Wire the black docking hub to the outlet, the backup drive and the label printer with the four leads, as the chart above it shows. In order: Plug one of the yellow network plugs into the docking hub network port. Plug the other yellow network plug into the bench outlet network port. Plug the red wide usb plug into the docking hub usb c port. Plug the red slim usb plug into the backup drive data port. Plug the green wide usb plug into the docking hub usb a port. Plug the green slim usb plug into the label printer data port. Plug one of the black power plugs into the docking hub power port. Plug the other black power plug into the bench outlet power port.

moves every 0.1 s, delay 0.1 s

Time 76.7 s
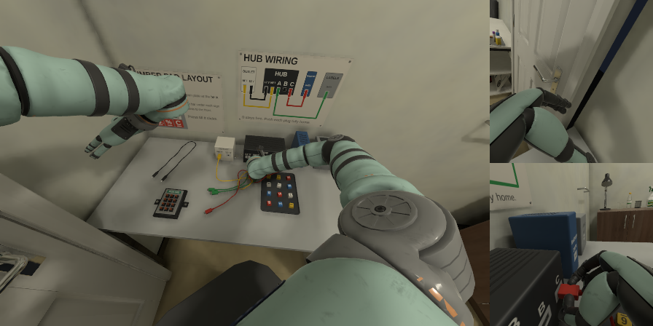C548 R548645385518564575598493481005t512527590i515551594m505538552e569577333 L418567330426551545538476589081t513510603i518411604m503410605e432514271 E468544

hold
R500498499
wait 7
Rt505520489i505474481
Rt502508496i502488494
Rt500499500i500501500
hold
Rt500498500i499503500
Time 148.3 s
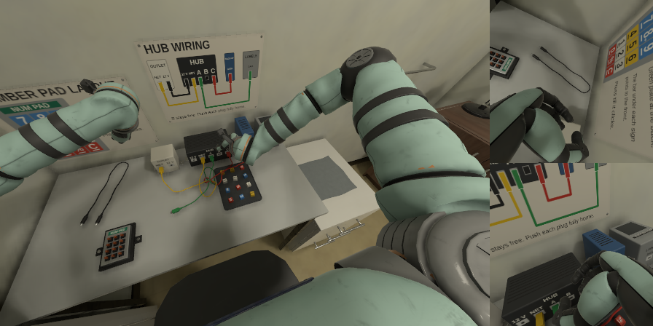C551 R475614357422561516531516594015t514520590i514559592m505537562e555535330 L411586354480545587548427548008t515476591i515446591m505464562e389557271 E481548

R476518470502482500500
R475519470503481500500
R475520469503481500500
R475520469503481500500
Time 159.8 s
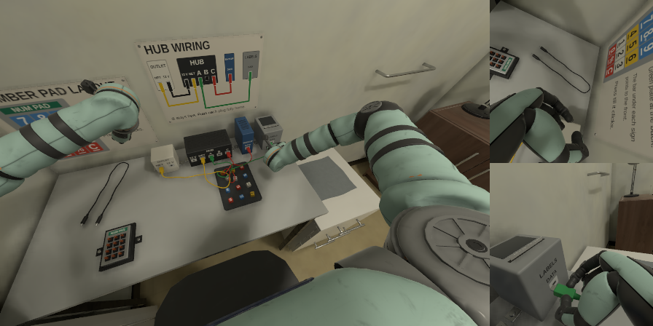C551 R536637386467563570592506538005t514525592i515546593m505537553e576558327 L411586354480545587548427548008t515476591i515446591m505464562e389558271 E481548

R510516508500511500500t501515492i504484489
R507514506500508500500t501516491i504484488
R506510505500506500500
R504505502500504500500t500512494i503487492
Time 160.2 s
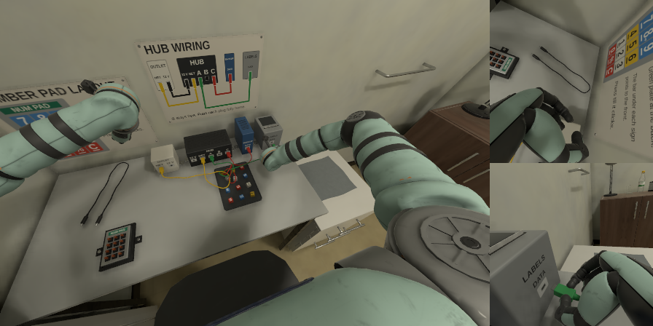C551 R540644389476563574597507525005t514525592i515546593m505537553e572564327 L411586354480545587548427549008t515476591i515446591m505464562e389558271 E481548

Rt499508496i502490494
hold
hold
hold
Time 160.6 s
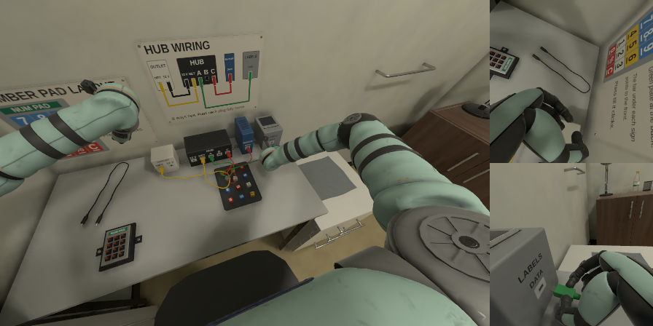C551 R540645390477563574597507524004t513525591i517546593m505537553e571565327 L411586354480545587548427548008t515476591i515446591m505464562e389558271 E481548

hold
hold
hold
hold
hold
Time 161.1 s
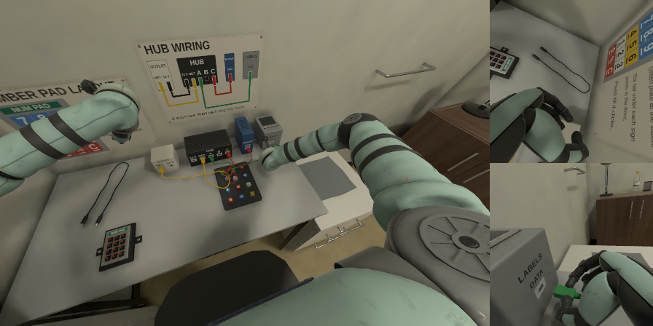C551 R540645390477563574597507524004t513525591i517546593m505537553e571565327 L411586354480545587548427548008t515476591i515446591m505464562e389558271 E481548

hold
R499497505495500496500
R497496510491500493500
R497497507493500495500
hold
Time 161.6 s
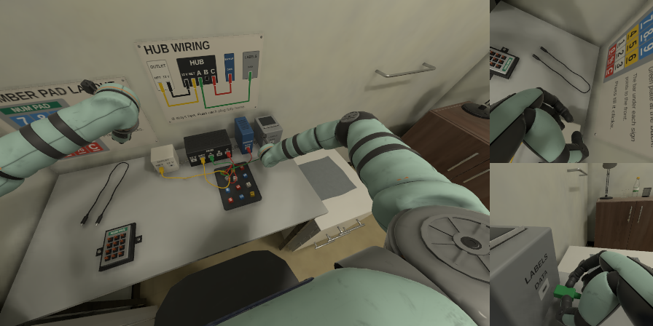C551 R540644392482570569597502523004t513525591i517546593m505537553e568564328 L411586354480545587548427548008t515476591i515446591m505464562e389558271 E481548

hold
hold
hold
hold
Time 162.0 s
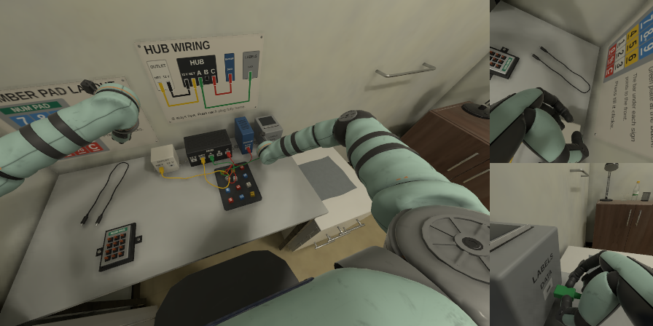C551 R540645392482571568597502523004t513525591i517546593m505537553e568563328 L411586354480545587548427548008t515476591i515446591m505464562e389558271 E481548

R500497500
R499497501
R499497501t502508496i500491495
R499498502
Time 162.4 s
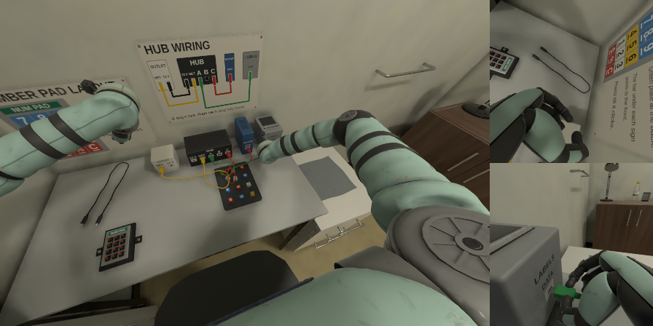C551 R539644393482571568597502523004t513525591i517546593m505537553e568563328 L411586354480545587548427548008t515476591i515446591m505464562e389558271 E481548

R499498502
R499498502i501490494
Rt502510495i501489493
Rt502511494i502487491
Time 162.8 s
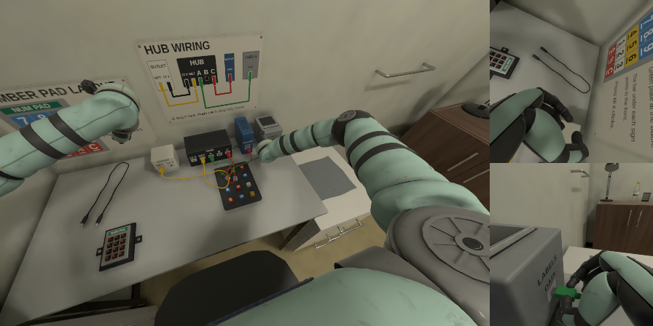C551 R539644394482571568597502523005t513525591i515546593m505537553e567564328 L411586354480544587548427548008t515476591i515446591m505464562e389558271 E481548

R500499501t502513493i503486490
Rt502514493i503485490
Rt503515492i503484489
hold
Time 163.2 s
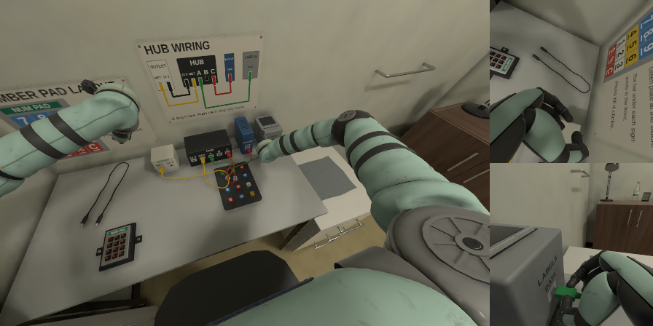C551 R539644394482571568597502523004t513525591i515546593m505537553e567564328 L411586354480545587548427548008t515476591i515446591m505464562e389558271 E481548

hold
hold
R499499500500503500500t503518490i504481486
R498499500500506500500t504525483i506476478
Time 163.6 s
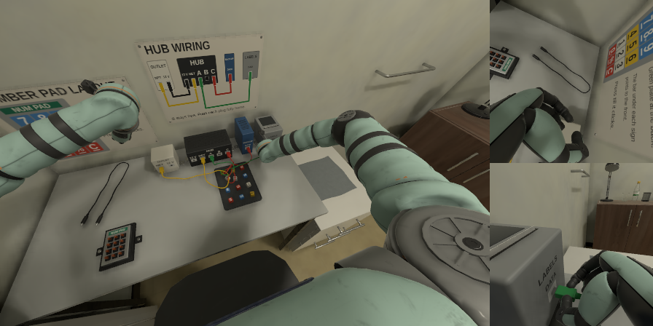C551 R539644394484571569598502522004t513525591i515546593m505537553e566564328 L411586354480545587548427548008t515476591i515446591m505464562e389558271 E481548

R498499502500507500500t505526482i507475476
R497498503500507500500
R497498505500508500500t506526482
R497499506500507500500
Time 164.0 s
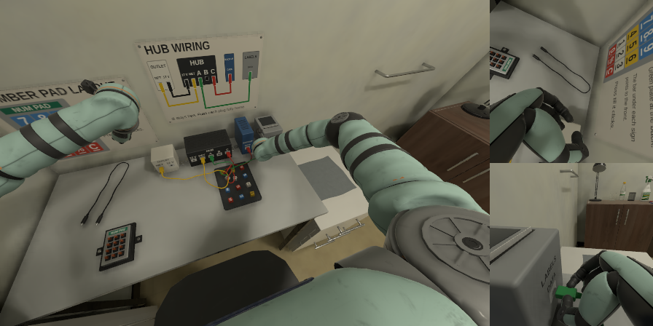C551 R538644395491571570599502510004t512526591i515547594m505537553e562566329 L411586354480544587548427548008t515476591i515446591m505464562e389558272 E481548

R498499507500504500500
R499499507
R499499506
hold
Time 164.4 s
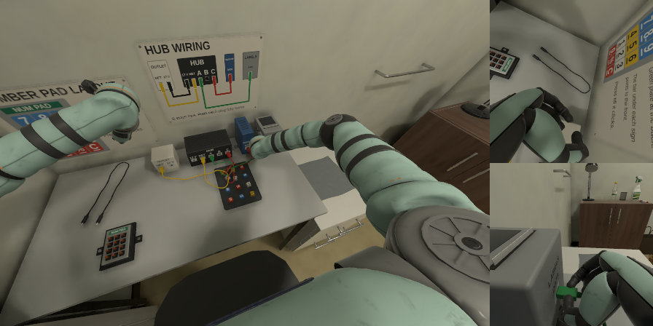C551 R538644396494571570600502507003t511527591i515548594m505537553e560567329 L411586354480544587548427548008t515476591i515446591m505464562e389558272 E481548

R500499504
R501499503
R501499502
R501499501
